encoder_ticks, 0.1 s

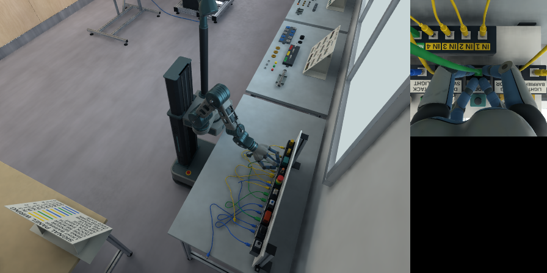R joints 88 -74 19 135 -14 -36 -60, 569 -226 164, 89 -3 -46, 34 70 63, 17, tips 0 -24 156, 23 0 157, 0 13 152, -13 0 152. Torso joints 576. Base. Camera 496 -1028 1385, -25 54 -81, 91 41 -1
3055,1210,2268,3582,1883,1644,1366,17,0,-24,156,23,0,157,0,13,152,-13,0,152,576,0,0,2048

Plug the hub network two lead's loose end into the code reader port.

3064,1205,2256,3597,1879,1641,1361,17,0,-23,156,23,0,157,0,12,152,-13,0,152,576,0,0,2048
